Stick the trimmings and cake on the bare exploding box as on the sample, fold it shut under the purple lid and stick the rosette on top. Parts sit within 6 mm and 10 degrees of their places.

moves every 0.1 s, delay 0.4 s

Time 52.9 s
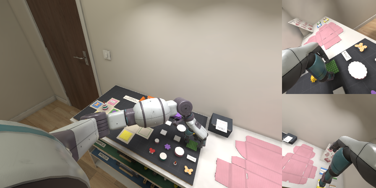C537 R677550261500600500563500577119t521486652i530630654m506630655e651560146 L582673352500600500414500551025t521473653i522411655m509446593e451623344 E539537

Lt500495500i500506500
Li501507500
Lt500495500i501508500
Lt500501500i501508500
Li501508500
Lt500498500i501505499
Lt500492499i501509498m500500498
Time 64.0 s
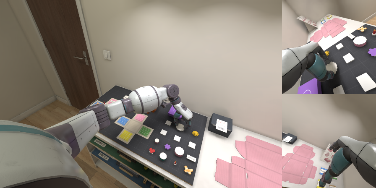C537 R677551262500600500563500577119t521486652i530630654m506630655e651560146 L571671384501600500414501551020t521470653i523416655m509444578e451615349 E539537

L443498504t501491498i501509498m500499499
L443499504t501490498i501510498
L444499504t501489498i502511497
L444500505t501488498i502512497m500500499
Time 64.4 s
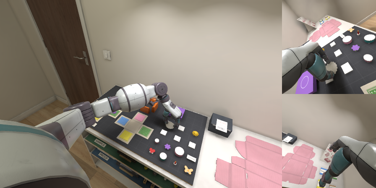C537 R677551262500600500563500577119t521486652i530630654m506630655e651560146 L552669385501600501414501551020t521470653i523416655m509445580e435612349 E539537

L444502505500501501500
L444503505e460477491
L445504504e462476491
L451505504t501489498i501510498e468479491
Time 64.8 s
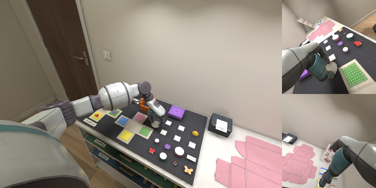C537 R677551262500600500563500577119t521486652i530630654m506630655e651560146 L528668387501600500414501550020t521470653i523416655m509444579e414607346 E539537

L459507503t501493498i501507498
L472507503t500495499i500505499m500500501
L482508502i501505499m500500502
L492506500
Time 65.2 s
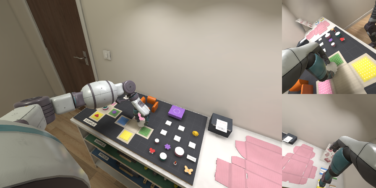C537 R677551261500600500563500577119t521486652i530630654m506630655e651560146 L502670389501600501414500551020t521471653i523416655m509444579e394596341 E539537

L498502501m500501502
hold
L500500500
L500500500
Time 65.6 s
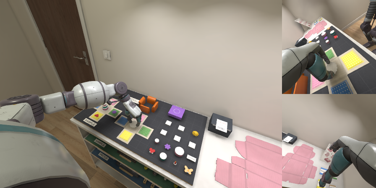C537 R677551261500600500563500577119t521486652i530630654m506630655e651560146 L494672390501600500414501551020t521471653i523416655m509444580e389593339 E539537

L500503499
L499506499499499500500
L499507499
L500505500
L500504500
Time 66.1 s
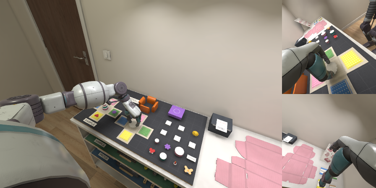C537 R677551261500600500563500577119t521486652i530630654m506630655e651560146 L493673391501600500414500551020t521471653i523416655m509445581e389593339 E539537

L500503500
hold
hold
L500500500t501494499
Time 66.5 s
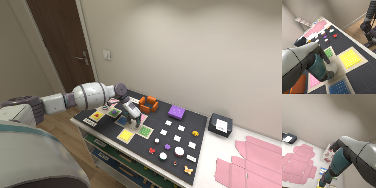C537 R677551261500600500563500577119t521486652i530630654m506630655e651560146 L493675390501600499414501550020t521471653i523416655m509445581e389594338 E539537

Lt501496499i500503499m500500503
L500499500t500500499i499498500m500500507
Lt500502500i499495500m500500508
Lt500503500i499494500m500500503
L500499500i500496500m500500503
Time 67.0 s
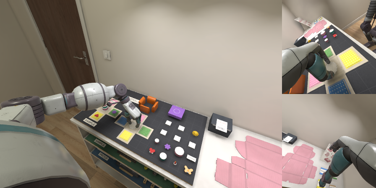C537 R677551261500600500563500577119t521486652i530630654m506630655e651560146 L493675390501600499414501550020t521471653i523416655m509445582e389594338 E539537

L501497499i500499500m500500503
L503496498
L507497496m500500502
L510499495
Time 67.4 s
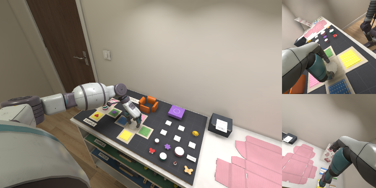C537 R677551261500600500563500577119t521486652i530630654m506630655e651560146 L493675390501600500414501550024t521473653i522411655m509445589e389594338 E539537

L508503496
L504507498
hold
hold
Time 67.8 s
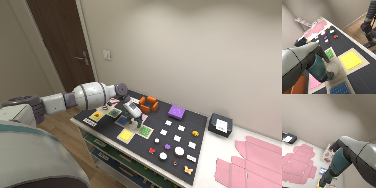C537 R677551261500600500563500577119t521486652i530630654m506630655e651560146 L495674389501600500414501550025t521473653i522410655m509446592e389594338 E539537

hold
hold
L500499500t500500501
L500494500
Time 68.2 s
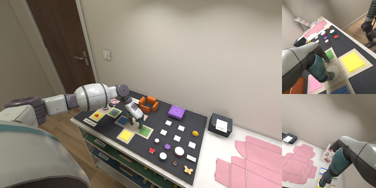C537 R677551262500600500563500577119t521486652i530630654m506630655e651560146 L497675388500600500414500550025t521473653i522410655m509446592e390596339 E539537

L504486497
L510479493
L522477484
L533478477e508499506
L542482471
L545486469
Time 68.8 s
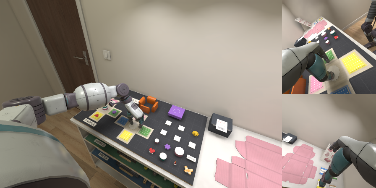C537 R677551261500600500563500577119t521486652i530630654m506630655e651560146 L497673388500600500414501550025t521474654i522410655m509446592e390594338 E539537

L546491467500500500500
L546493467
L547494467
L547497467
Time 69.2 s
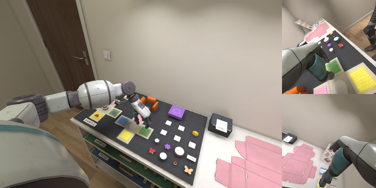C537 R677551262500600500563500577119t521486652i530630654m506630655e652560146 L510664379500600500414500550025t521473654i522410655m509446592e393594341 E539537

L547499467
L547501467
L547502467
L546505467e538519503
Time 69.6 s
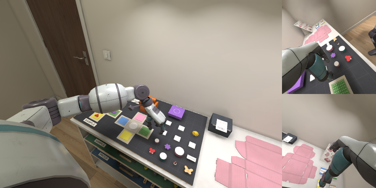C537 R677551262500600500563500577119t521486652i530630654m506630655e652560146 L532660363500600500414500550025t521473654i522410655m509446592e407605344 E539537

L546507467
L545510468
L541513471
L533516476
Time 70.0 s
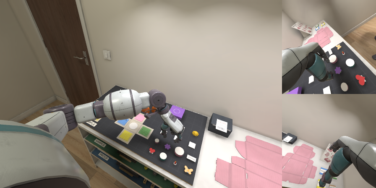C537 R677551262500600500563500577119t521486652i530630654m506630655e651560146 L549660351500600500414500551025t521473654i522410655m509446592e419612344 E539537

L522517485
L512516491
L504510497
hold
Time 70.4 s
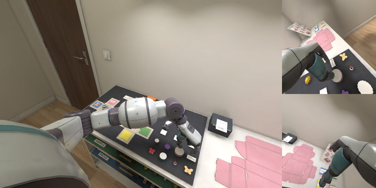C537 R677550261500600500563500577119t521486652i530630654m506630655e651560146 L567664337500600500414500551025t521473654i522410655m509446592e435620344 E539537

L500500500
hold
hold
hold
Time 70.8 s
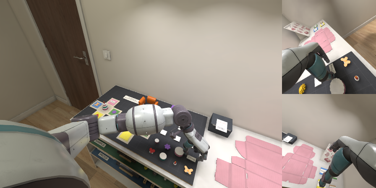C537 R677551261500600500563500577119t521486652i530630654m506630655e651560146 L574670332500600500414500551025t521473654i522410655m509446592e441624341 E539537

L499504500t500495499i500504500
L499507500t500494499i500505500
L500507500i500505500
L500505500t501494499i501505499
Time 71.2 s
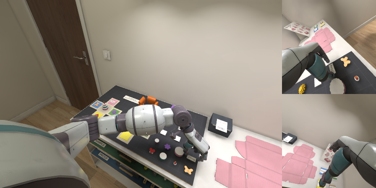C537 R677551261500600500563500577119t521486652i530630654m506630655e651560146 L574670333500600500414500551025t521473654i522410655m509446592e441624341 E539537

Lt500501500i500501500
Lt500499500i500503500
Lt500495499i501508499m500500497
L500501500t501490498i502511497m500501496
